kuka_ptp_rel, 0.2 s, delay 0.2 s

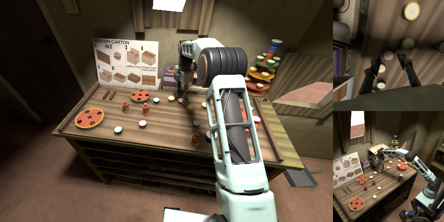R joints -12 52 3 58 -2 70 71, 660 148 66, 0 0 -100, -83 -55 0, 56. Torso joints 266. Base. Head 8 45. Camera 1 146 605, 70 10 -71, 14 -99 0

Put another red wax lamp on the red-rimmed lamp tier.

PTP_REL {A1 -0.01, A2 0.31, A3 -0.03, A4 0.16, A5 0.01, A6 -0.47, A7 -0.01}
